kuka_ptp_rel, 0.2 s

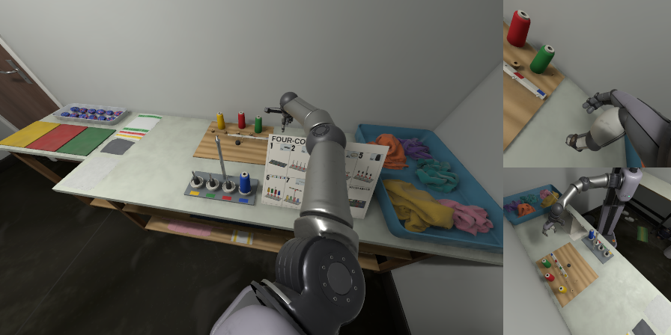R joints 112 66 41 40 93 49 -136, 481 -669 168, 1 0 -100, 42 -91 0, 51, tips 13 7 104, 20 71 105, 6 71 105, -8 34 55. Torso joints 767. Base. Head -45 49. Camera 103 -58 657, 47 -47 -75, -71 -70 0

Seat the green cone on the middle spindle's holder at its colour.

PTP_REL {A1 -1.28, A2 -0.76, A3 0.46, A4 -1.41, A5 1.14, A6 -0.12, A7 -0.76}
GRIP(51.2)
SET_base({forward 20.5, left -3.5, turn_left -0.01})
